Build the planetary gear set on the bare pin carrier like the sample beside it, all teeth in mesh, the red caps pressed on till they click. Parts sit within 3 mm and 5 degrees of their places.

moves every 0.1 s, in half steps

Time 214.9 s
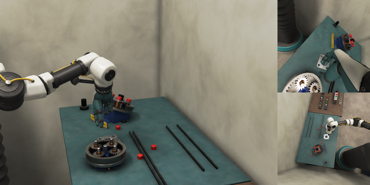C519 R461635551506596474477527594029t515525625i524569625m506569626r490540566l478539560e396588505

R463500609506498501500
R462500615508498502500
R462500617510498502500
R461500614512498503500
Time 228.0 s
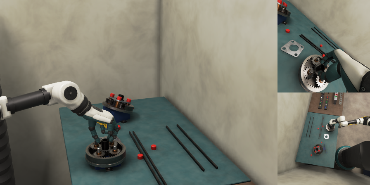C519 R467637523506600502594493533027t515526625i524567625m506568626r490541562l478540556e367592482

R499460502r500500502l501500502
R497476501r500500502
Ri500501500l500500502
Rr500500501
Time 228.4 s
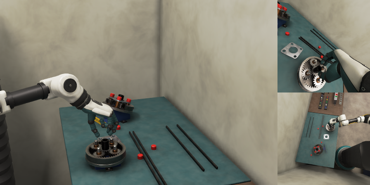C519 R467632523506600502594493533027t515526624i524567625m506568626r490542564l479539558e369588478

Rr500499501
Rl501500501
Rt500496501i500505502m500496497
Rt500484502i498518503m499484486
Rt500472501i496529501m499479470r500500501
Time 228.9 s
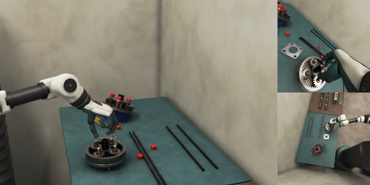C519 R467632523506600502594493533037t515516626i523580628m505556616r490541565l479539559e369588478

Rt500468498i493530497m500482459
Rt500477496i494519495m501492466
Ri495509497m501497484
Rm501499494
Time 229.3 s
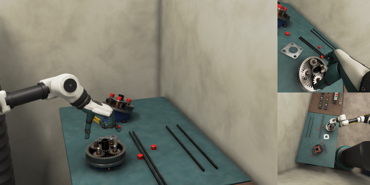C519 R467632523506600502594493533069t515489623i516603625m506543578r490541566l479539560e369588478

Rm500500496
hold
hold
hold
R497506521t500510502i500494502
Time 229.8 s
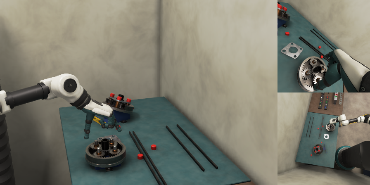C519 R467632523506600502594493533071t515488623i515605624m506543574r490541566l479539560e369588478

R493514539499498502500t500516500i500488501
R489524561t500516497i500488501
R488530574498496504500t500512492i500490496
R486538588498494504500t501512484i500490488
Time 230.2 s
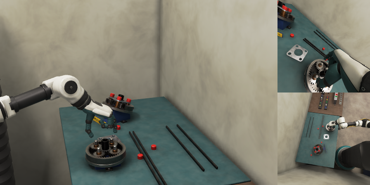C519 R465637533505600502594495534046t515506620i515590625m506543574r490541566l479539560e367600491

R485542599497490505500t501511486i501488483
R484544596497490505500t501512490i501490486
R485542590497492505500t501511496i501490493
R486540573497494503500t500504499i500496500
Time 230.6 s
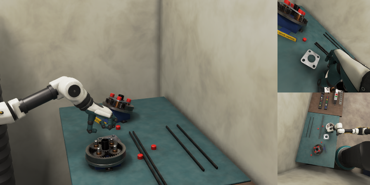C519 R462646550501600501592499540023t517521606i516576608m506543574r490541566l479539560e366613515

R490538559t501506498i501495498m500500499r500500499l500500499
R492536541499498502500t500499500i501495499m501500500r500499500l500499500
R495530526t500500501l500499500
R496518514t500500501i500498501m500500501r500500501l500500501
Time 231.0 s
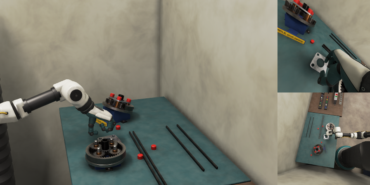C519 R461653560500600500591500542018t517524606i517569607m507543574r490540566l479538560e364616527

Rt500510497i501491497m500500499r500501499l500501499
Rt500502500i500500501m499500500r500501500l500501500
R497498501
Rm500500501r500499501
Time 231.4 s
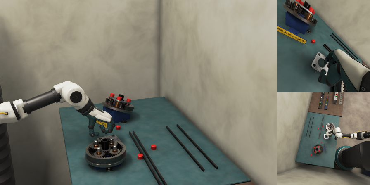C519 R461654560500600500591500542013t517527606i517567607m506543574r490541566l478539560e364616527

R497506501
R497522501
R496536498498498499500
R498536499
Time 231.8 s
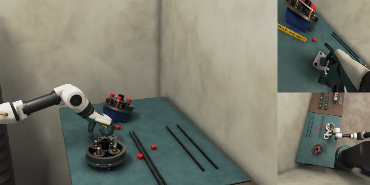C519 R460658560500600500591500542015t517526607i517569608m506543574r490540566l478539560e363616528

R498528499
R499520502
R499512502
hold
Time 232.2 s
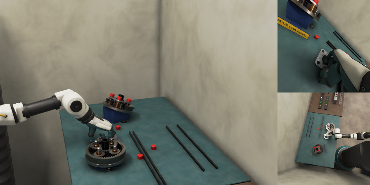C519 R461663560500600500591500543015t517526606i517568607m506543574r490540566l478539560e362616528

hold
Rt501505500i500496501
hold
Ri501496500
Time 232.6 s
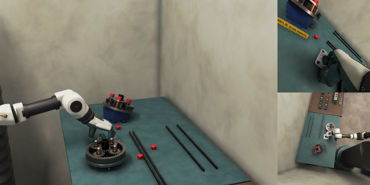C519 R461663560501600500591499543010t517529606i518565607m506543574r490540566l478539560e362616528

Ri500495500
hold
Rt500502500i500496501
Rt500499500i500499500
Rt500502499i500498499m500500498r500501498l501500498
R496502500m500500497r500500497
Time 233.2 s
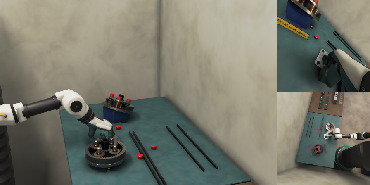C519 R461663560501600500591500542007t518530606i518561607m506543574r490540566l479539559e362616528

R496492500t500504499i500496499m500500497r500500497l500500497
R497480501i501496499m500500497r500500497
R506462501t501504498i501494498m500500497l500500498
R520448500t501505498m500500497r500501498l500501498
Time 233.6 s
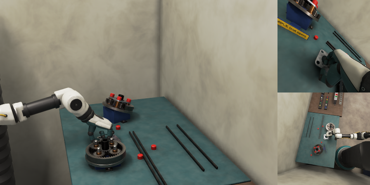C519 R461660560500600500591500542006t517531606i518562608m506543570r490540562l478539556e363616528

R546446495t501506498i501493497m500500497r500501498
R570454493t500507497i501492496r500501498l500501498
R586466489i502491496m500501498r500501498
R589480488t501508496m500501498r500501498l500501498
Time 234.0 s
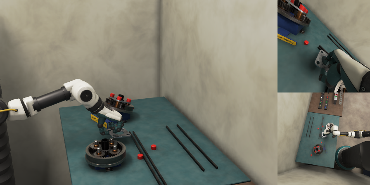C519 R473652558500600499590500543006t517531606i518561608m506544567r490541560l478541554e374612528

R582492489t501509496i502490495m500501498r500501498
R570498493
R549508494i501489494m500500498r499501498l501500498
R530514496
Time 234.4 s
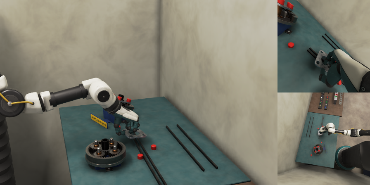C519 R487652556500600500590501543007t517531607i518561609m506545565r490542558l478542552e387606532

R512512497
hold
hold
hold
hold
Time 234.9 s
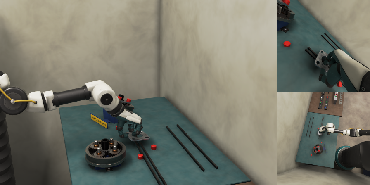C519 R489654556500600499590500543006t517531607i518561609m506545563r490543557l479541551e389605533

R497504501508500493500
R497510501513500486500
R496520498514500484500
R496522498510500489500
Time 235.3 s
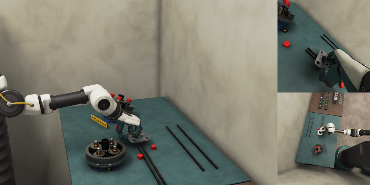C519 R489656556507600506590492542006t517531607i518561609m506545563r490543557l479541551e386606530

R496520500505502494500
R497512501
R498504504
hold
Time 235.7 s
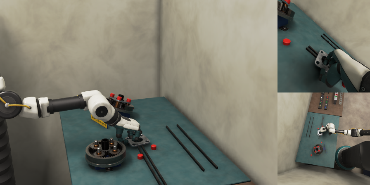C519 R489660556509599508590488541006t517531607i518561608m506545563r490543557l479541551e385607530

R497496501
hold
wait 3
R496496500
hold
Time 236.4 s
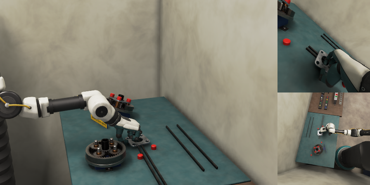C519 R489660556509599508590488541006t517531607i518561608m506545563r490543557l479541551e385607530

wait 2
Rt501507497i502492495
Rt500502499i500497499
Rt500499500i500501500
Rt500496500i500503500
Rt500494502i499506500
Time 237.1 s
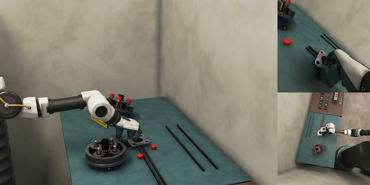C519 R489660556509599508590488541008t517530607i518562608m506545563r490543557l479541551e384607530

Rt500495500i499506500m500499505r500500502l500500503
Rt500498499i499504499m500499507r500498506l500499503
Ri500501499m500499507l501498506
R497494501m500500506r500499502l501498504
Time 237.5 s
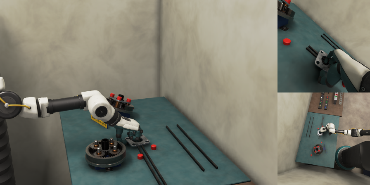C519 R489660556509599508590488541015t517526606i517568608m506543570r490541561l478540555e384607530

R499480502r500500502l500500503
R503464503497500503500r500500502l500500502
R515450509492500507500m500500501
R526446516490500513500r500500502
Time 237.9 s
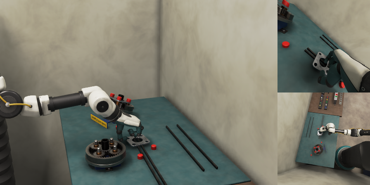C519 R490655556507600506591491542015t517526606i517568608m506543574r490541564l478539558e386606530

R531450519490500513500r500500502l501500501
R527460517490500511500
R515474511r500499501
hold
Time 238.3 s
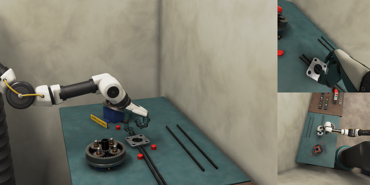C519 R495648559500600500591500542015t517526606i517568608m506543574r490541566l479539559e395600537

hold
hold
hold
Rt500500501i500501502m500500501
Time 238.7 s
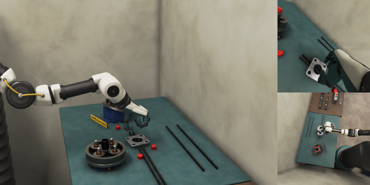C519 R495648559500600500591500542015t517526606i517568608m506543574r490540566l479539559e395601537

R499496502t501494509i500509511m499501512
Rt500481517i500523517m498512533
Rt499469516i504532514m499542547
Rt500469507i506524505m501555537
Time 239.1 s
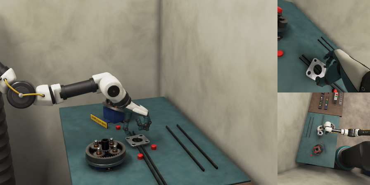C519 R495647559500600500591500542067t517501625i519598626m504567618r490540566l479539559e395600537

Rt498482500i506510500m502544518
Rt498492498i504504499m501527502
Ri502506498
hold
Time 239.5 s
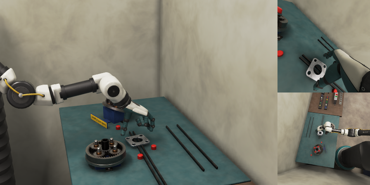C519 R495647559500600500591500542096t515489623i524604625m506605625r490540566l479539559e395600537

hold
hold
R499516502500498500500t500505501i500497500m500495500
R499534502i500497500
R499542502i500501500m500499500
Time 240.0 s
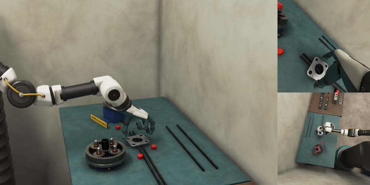C519 R495652559500600500590500543092t515493624i523598627m506602625r490540566l479539559e395600537

R499532502500500500500t500511502i500499500m500497501r500500499l500500499
R497522501t499500500i500502499m500499500r500501500l500500501
R497514501t500498500l500500501
R496508500r500500501
